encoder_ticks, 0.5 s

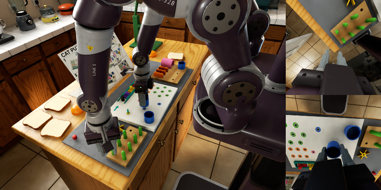R joints -31 38 33 88 0 21 -164, 391 11 86, 0 0 -100, -27 96 0, 44. L joints 26 23 32 110 1 14 -77, 345 330 138, 1 0 -100, -77 -64 -1, 28. Torso joints 924. Base. Camera 56 564 640, 41 -66 -63, -87 -48 -6
1693,2477,2428,3053,2045,2285,178,44,2348,2310,2414,3305,2054,2205,1171,28,924,0,0,2048

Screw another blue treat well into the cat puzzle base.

1696,2515,2435,3029,2045,2264,175,34,2348,2309,2414,3305,2054,2205,1171,28,924,0,0,2048
